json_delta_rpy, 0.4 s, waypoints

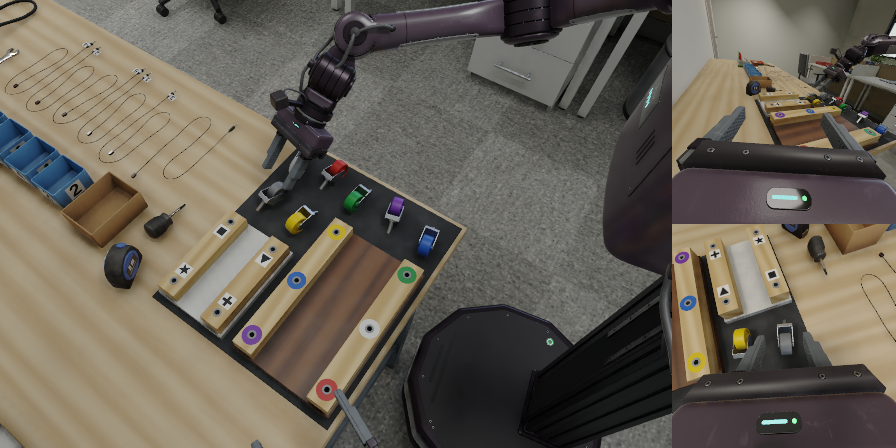R 626 -10 75, 28 58 -77, 90 -44 0, 54. L 378 385 145, 81 -58 -7, -57 -82 4, 110. Camera 289 469 817, 22 -48 -85, -91 -41 0

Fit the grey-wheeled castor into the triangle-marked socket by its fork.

{"right": {"position": {"x": 12.6, "y": 23.3, "z": -46.8}, "rotation": {"roll": -0.1, "pitch": -0.1, "yaw": 0.0}}, "left": {"position": {"x": 0.2, "y": 0.3, "z": -0.2}, "rotation": {"roll": 0.0, "pitch": -0.1, "yaw": 0.0}}}
